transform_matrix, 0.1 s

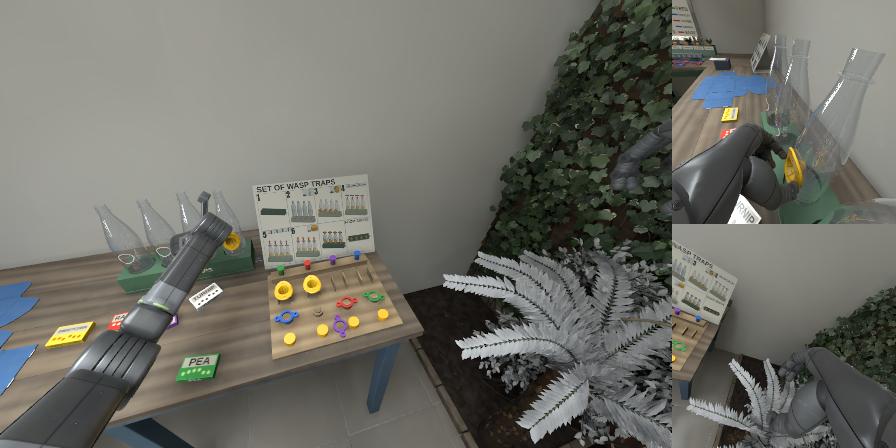R 378 -441 481, 0 0 -100, 100 -8 0, 52, tips 15 13 124, 24 80 125, 7 80 125, -10 40 66, -21 39 59. L 644 444 144, 61 18 -77, 28 -96 0, 21, tips 15 -21 124, 15 -72 126, 6 -43 74, -10 -40 66, -22 -39 60. Base. Head 0 36. Camera 82 -1 644, 81 0 -59, 0 -100 0
right matrix: 0.085 0.996 -0.001 0.378 0.996 -0.085 0.001 -0.441 0.001 -0.001 -1.000 0.481; gripper: 0.052; thumb: 0.015 0.013 0.124; index: 0.024 0.080 0.125; middle: 0.007 0.080 0.125; ring: -0.010 0.040 0.066; little: -0.021 0.039 0.059
left matrix: 0.739 0.284 0.611 0.644 0.218 -0.959 0.182 0.444 0.637 -0.001 -0.771 0.144; gripper: 0.021; thumb: 0.015 -0.021 0.124; index: 0.015 -0.072 0.126; middle: 0.006 -0.043 0.074; ring: -0.010 -0.040 0.066; little: -0.022 -0.039 0.060
base: 0.000 0.000 0.000
head: 0.002 0.627

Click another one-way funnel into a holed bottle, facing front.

left matrix: 0.739 0.284 0.611 0.650 0.218 -0.959 0.182 0.446 0.637 -0.002 -0.771 0.147; gripper: 0.022; thumb: 0.015 -0.021 0.125; index: 0.014 -0.073 0.125; little: -0.021 -0.039 0.060
head: 0.004 0.629
